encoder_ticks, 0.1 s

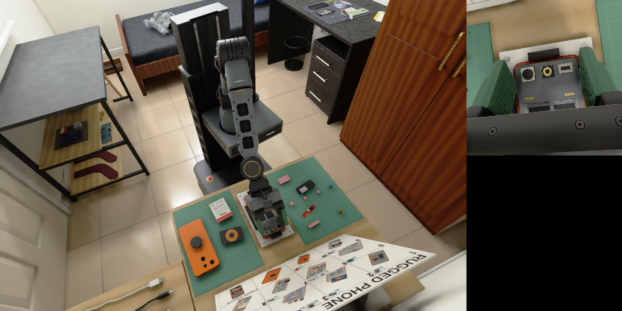R joints 22 26 109 100 10 71, 598 -185 38, 73 -11 -67, -15 -99 0, 68. Torso joints 369. Base. Camera 825 -391 749, -58 27 -77, 51 86 -8
2301,2342,3288,3182,2161,2857,68,369,0,0,2048

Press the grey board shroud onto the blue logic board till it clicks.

2301,2338,3286,3124,2161,2915,58,369,0,0,2048
